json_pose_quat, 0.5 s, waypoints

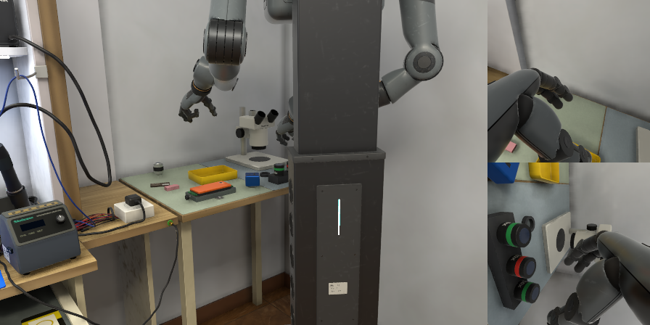R 322 47 899, 57 -48 -66, 65 76 0, 67, tips 17 5 124, 27 89 125, 6 89 124, -13 40 67. L 360 371 994, 57 -32 -76, -30 -94 17, 74, tips 17 -2 124, 28 -92 125, 6 -92 125, -13 -40 67. Base. Camera -1078 252 1178, 97 -2 -24, -2 -100 -2
{"right": {"position": [0.322, 0.047, 0.899], "rotation": [0.386, 0.315, 0.855, -0.141], "gripper": 0.067, "thumb": [0.017, 0.005, 0.124], "index": [0.027, 0.089, 0.125], "middle": [0.006, 0.089, 0.124], "ring": [-0.013, 0.040, 0.067]}, "left": {"position": [0.360, 0.371, 0.994], "rotation": [0.131, 0.930, -0.115, 0.323], "gripper": 0.074, "thumb": [0.017, -0.002, 0.124], "index": [0.028, -0.092, 0.125], "middle": [0.006, -0.092, 0.125], "ring": [-0.013, -0.040, 0.067]}, "base": [0.000, 0.000, 0.000]}

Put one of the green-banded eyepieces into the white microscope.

{"right": {"position": [0.335, 0.046, 0.874], "rotation": [0.385, 0.312, 0.857, -0.139], "thumb": [0.017, 0.005, 0.123]}, "left": {"rotation": [0.131, 0.931, -0.115, 0.322], "gripper": 0.073, "middle": [0.006, -0.091, 0.125]}}
